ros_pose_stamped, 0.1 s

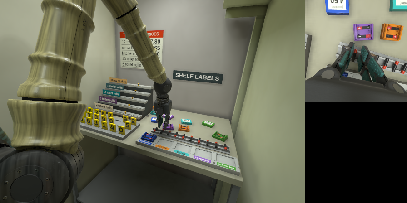R 448 -624 901, 20 -15 -97, -62 -78 -1, 22. Camera -212 -367 1249, 92 -26 -30, -26 -96 4
pose: {position: {x: 0.4478, y: -0.6236, z: 0.9009}, orientation: {x: 0.936, y: -0.328, z: 0.120, w: 0.039}}
gripper: {position: 0.0222}

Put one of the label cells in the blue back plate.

pose: {position: {x: 0.4488, y: -0.6244, z: 0.8984}, orientation: {x: 0.936, y: -0.328, z: 0.123, w: 0.040}}
